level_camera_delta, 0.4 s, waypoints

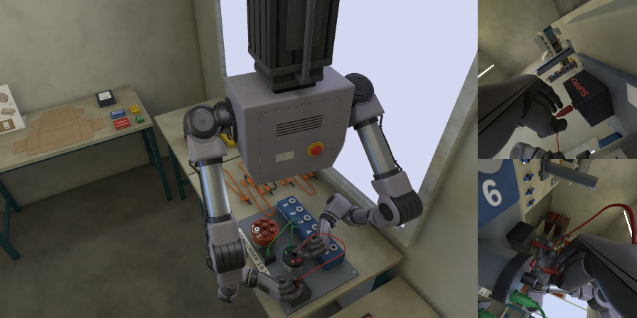R 162 1004 678, -92 33 -21, 22 -1 -98, 5, tips 15 36 124, 21 58 126, 5 54 125, -12 43 56, -28 40 51. L 139 1064 590, 93 8 35, -35 0 94, 21, tips 15 -29 124, 22 -65 125, 5 -65 125, -11 -40 66, -27 -38 59. Base. Camera 1983, -4 64 77, 100 6 0

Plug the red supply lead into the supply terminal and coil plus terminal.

R500500500500500500495t501510497i500494498m500496498r500500500l500499501 L500500500500500500489t500494500i500505500m500506500r500500500l500500500 B500500500
